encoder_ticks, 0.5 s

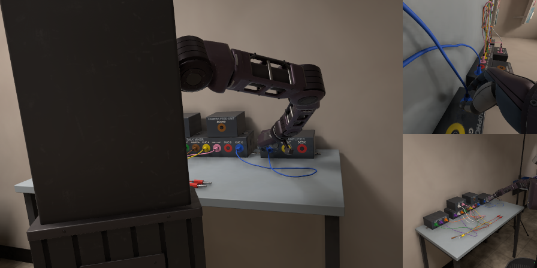R joints 38 76 -69 71 -2 18 15, 518 -493 42, 68 -39 -63, 50 87 0, 16, tips 12 20 105, 12 60 105, 6 36 62, -8 33 53, -18 33 49. Torso joints 646. Base. Camera -657 -73 363, 97 -14 -19, -16 -98 -8
2483,2913,1263,2857,2025,2254,2222,16,12,20,105,12,60,105,6,36,62,-8,33,53,-18,33,49,646,0,0,2048

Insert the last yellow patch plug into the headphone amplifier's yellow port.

2476,2916,1268,2865,2031,2249,2217,14,12,21,105,12,58,105,5,36,62,-8,33,56,-18,33,50,646,0,0,2048
